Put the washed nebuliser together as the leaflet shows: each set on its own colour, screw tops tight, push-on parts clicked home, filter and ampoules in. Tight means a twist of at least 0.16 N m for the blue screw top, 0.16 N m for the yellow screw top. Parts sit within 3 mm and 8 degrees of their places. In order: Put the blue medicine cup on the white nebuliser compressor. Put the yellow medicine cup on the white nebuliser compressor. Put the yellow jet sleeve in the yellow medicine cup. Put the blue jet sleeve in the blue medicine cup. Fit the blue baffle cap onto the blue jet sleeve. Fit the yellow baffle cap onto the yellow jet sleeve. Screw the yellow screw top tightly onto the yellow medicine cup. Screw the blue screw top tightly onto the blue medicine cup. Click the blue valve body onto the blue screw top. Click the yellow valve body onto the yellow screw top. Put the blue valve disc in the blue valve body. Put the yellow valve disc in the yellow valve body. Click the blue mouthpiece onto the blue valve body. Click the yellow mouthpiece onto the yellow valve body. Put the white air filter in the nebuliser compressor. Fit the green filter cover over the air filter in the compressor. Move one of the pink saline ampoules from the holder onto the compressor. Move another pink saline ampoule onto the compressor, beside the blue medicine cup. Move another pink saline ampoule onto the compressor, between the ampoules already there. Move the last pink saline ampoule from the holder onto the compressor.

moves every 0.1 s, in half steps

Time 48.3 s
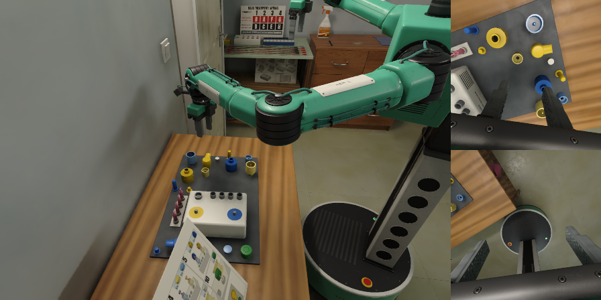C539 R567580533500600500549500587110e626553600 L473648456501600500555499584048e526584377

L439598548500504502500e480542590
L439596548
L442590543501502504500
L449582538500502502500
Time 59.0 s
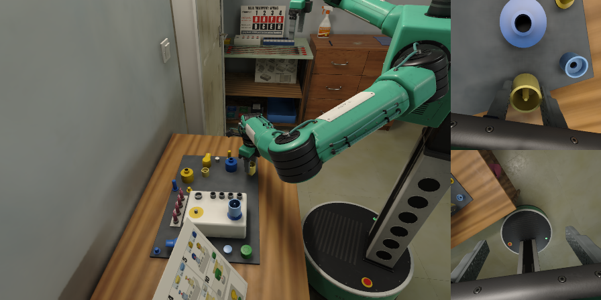C539 R567580533500600500549500587110e626553600 L519687450500600501557499582039e535600364

L504492499
L504480499
L495454493
L482418476e504460475
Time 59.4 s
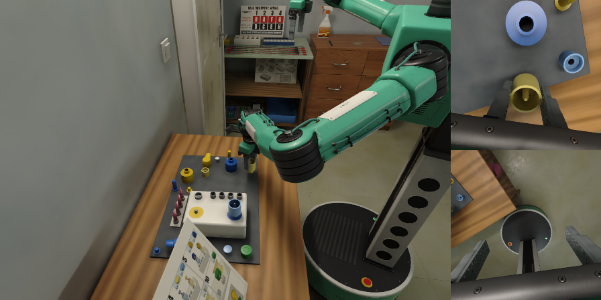C539 R567580533500600500549500587110e626553600 L518681449500600501557499582039e535598363

L467404457e512448460
L451416433
L441438418
L433454409
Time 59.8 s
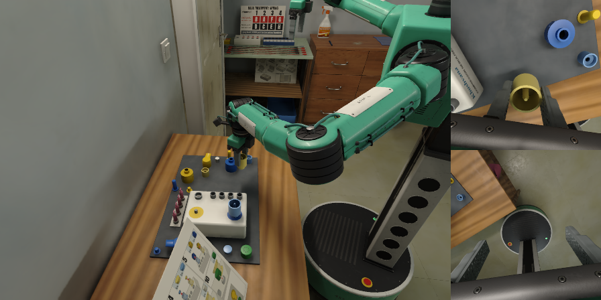C539 R567580533500600500549500587110e626553600 L506664434500600501557499582039e540588352

L431466405
L428476404
L428482404498498502500
L428488404
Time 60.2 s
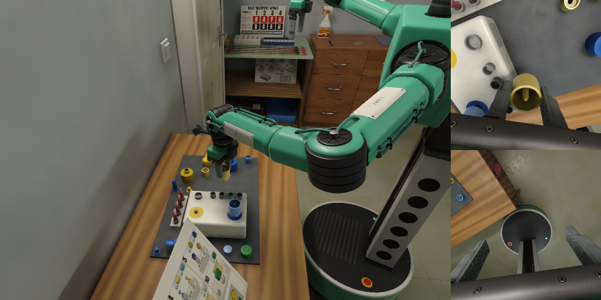C539 R567580533500600500549500587110e626553600 L491660413500600501557499582039e547585343

L428492402e508486489
L426498402
L431500409
L443504420
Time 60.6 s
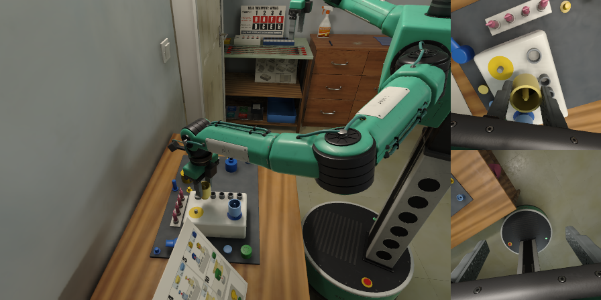C539 R567580533500600500549500587110e626553600 L476660393501600501557499582039e549583340

L456506440
L474506464498498500500
L489504483
L497500494
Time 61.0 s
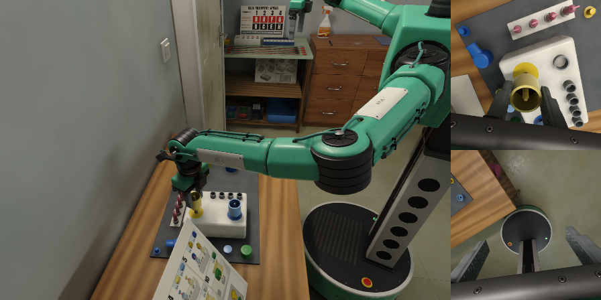C539 R567580533500600500549500587110e626553600 L470662386501600500556499583039e548584341

hold
L502498502
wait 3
L504506501
L505514503
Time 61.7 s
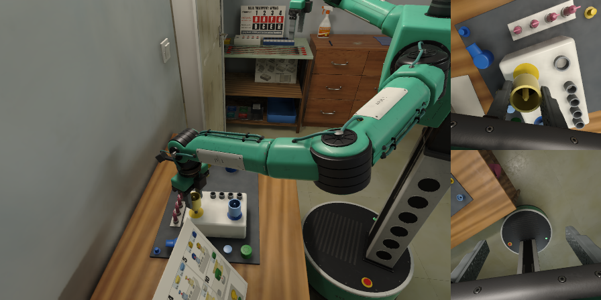C539 R567580533500600500549500587110e626553600 L470662386500600500556500583039e548584341

L503516504
L502516502
L502518502
L502518502
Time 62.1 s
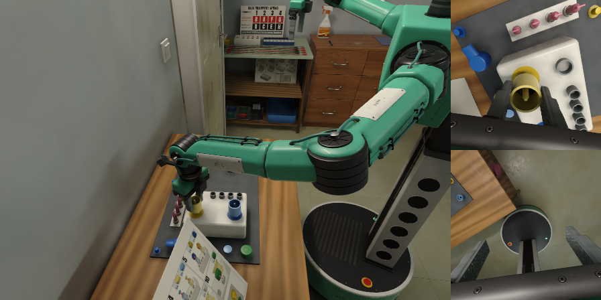C539 R567580533500600500549500587110e626553600 L470667386501600500556500583039e547585342

L504516501
L504512501500500502500
L504512501
L504510501
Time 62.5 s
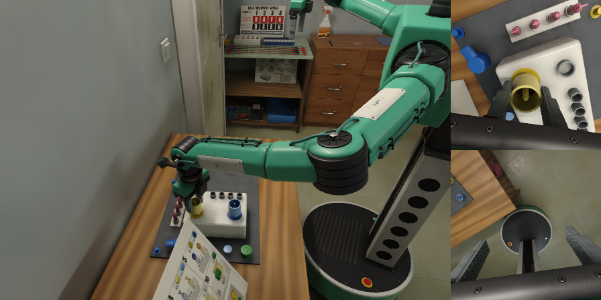C539 R567580533499600500549500587110e626553600 L470669386500600500556500583039e547586343

L504502501500500500504
L504496501
L504494501
hold
